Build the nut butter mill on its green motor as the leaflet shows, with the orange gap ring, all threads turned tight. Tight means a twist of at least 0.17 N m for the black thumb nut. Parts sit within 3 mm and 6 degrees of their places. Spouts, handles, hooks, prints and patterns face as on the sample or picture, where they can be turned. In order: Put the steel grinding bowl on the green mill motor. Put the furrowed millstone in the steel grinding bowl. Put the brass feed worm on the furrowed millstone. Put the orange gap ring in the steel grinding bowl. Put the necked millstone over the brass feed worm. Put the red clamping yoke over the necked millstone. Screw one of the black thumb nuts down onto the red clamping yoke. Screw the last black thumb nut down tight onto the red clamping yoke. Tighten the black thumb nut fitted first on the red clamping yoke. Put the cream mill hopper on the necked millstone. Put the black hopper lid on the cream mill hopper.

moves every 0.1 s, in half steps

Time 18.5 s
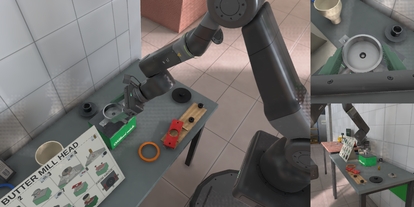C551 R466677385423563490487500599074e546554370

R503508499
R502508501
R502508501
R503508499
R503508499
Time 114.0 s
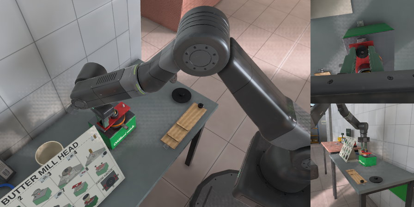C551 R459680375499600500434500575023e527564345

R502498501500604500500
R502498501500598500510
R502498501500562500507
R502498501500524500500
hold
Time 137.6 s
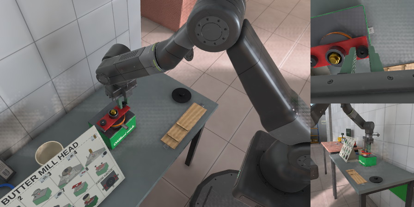C551 R476679396500600500578501562023e535559357

R503498499501606498500
R503498499501606498500
R503498499500604500500
R503498499500604500500
R503498499501606498500
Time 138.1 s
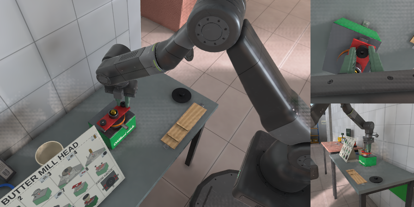C551 R476679396499600500596501471023e535559357

R503498499500606500500
R503498499500606500500
R503498499498604499500
R503498499498604499500
R503498499500606500500
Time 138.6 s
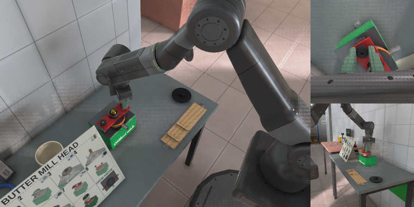C551 R476679396500600500531500405023e535559357

R503498499500606500500
R503498499498606499500
R503498499500606500500
R503498499500604500500
R503498499498604499500
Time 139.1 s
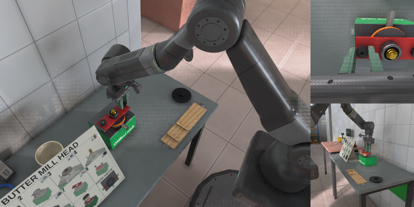C551 R476679396500600500439500421023e534559357

R503498499500606500500
R503498499500606500500
R503498499499606502500
R503498499500606500500
R503498499500604500500
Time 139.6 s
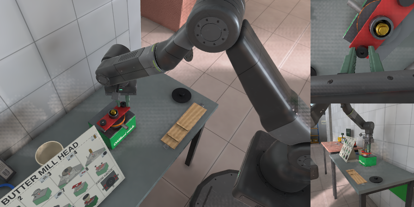C551 R476679396500600500400500506023e534560357

R503498499499604502500
R503498499500606500500
R503498499500606500500
R503498499500606500500
R503498499500606500500
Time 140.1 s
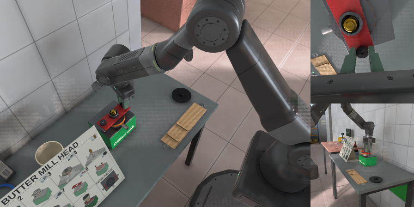C551 R476679396500600500448500586023e534560357

R503498499500606500500
R503500499500598500510
R503498499500562500507
hold
hold
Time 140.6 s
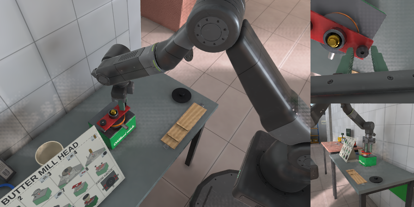C551 R476679396500600500512500599033e534559357

hold
hold
hold
hold
R502500501500458500500
R502500501500416500500
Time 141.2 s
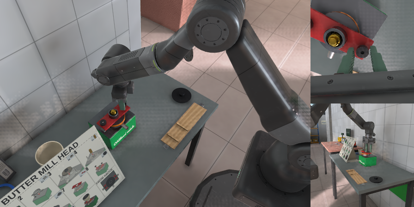C551 R476679396500600500500500600030e534560357

R502498501500398500500
R501498498500396500500
R501498498499396502500
R502498501499396502500
R502498501500396500500
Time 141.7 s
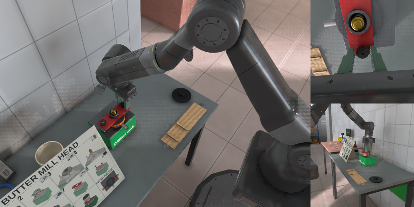C551 R476679396500600500419500558030e534559357

R503498499500394500500
R503500499500394500500
R502498501500396500500
R500498500500396500500
R500498500500396500500
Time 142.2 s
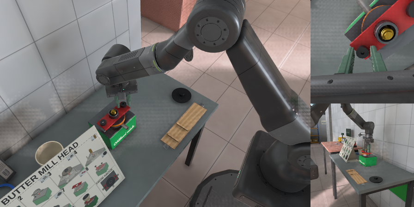C551 R476679396500600500406500466030e534560357

R503500499500396500500
R503498499500396500500
R503498499500396500500
R502498501500396500500
R502498501500396500500
